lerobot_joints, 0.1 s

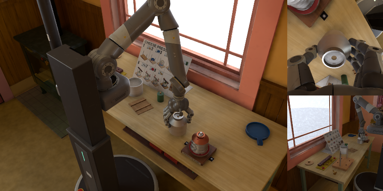R joints 10 53 -35 130 -87 -33 -62, 329 -264 94, 0 1 -100, -69 73 1, 97, tips 0 -64 176, 30 49 178, 0 56 178, -30 49 178. Torso joints 886. Base. Camera -569 -915 1219, 54 55 -64, 68 -73 -5
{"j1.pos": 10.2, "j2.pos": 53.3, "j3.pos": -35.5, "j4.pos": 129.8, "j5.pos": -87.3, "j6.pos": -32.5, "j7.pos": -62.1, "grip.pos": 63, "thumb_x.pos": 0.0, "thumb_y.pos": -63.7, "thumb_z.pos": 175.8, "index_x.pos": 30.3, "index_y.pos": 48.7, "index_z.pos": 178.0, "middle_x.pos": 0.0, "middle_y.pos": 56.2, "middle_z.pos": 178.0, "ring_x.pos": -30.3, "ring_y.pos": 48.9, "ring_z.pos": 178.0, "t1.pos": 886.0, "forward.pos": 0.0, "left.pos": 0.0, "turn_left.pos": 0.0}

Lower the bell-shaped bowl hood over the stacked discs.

{"j1.pos": 6.2, "j2.pos": 47.0, "j3.pos": -42.0, "j4.pos": 131.7, "j5.pos": -97.8, "j6.pos": -35.8, "j7.pos": -52.4, "grip.pos": 54, "thumb_x.pos": 0.0, "thumb_y.pos": -45.7, "thumb_z.pos": 175.8, "index_x.pos": 30.3, "index_y.pos": 40.7, "index_z.pos": 177.0, "middle_x.pos": 0.0, "middle_y.pos": 39.2, "middle_z.pos": 177.0, "ring_x.pos": -30.3, "ring_y.pos": 40.9, "ring_z.pos": 177.0, "t1.pos": 886.4, "forward.pos": 0.2, "left.pos": 0.0, "turn_left.pos": 0.0}
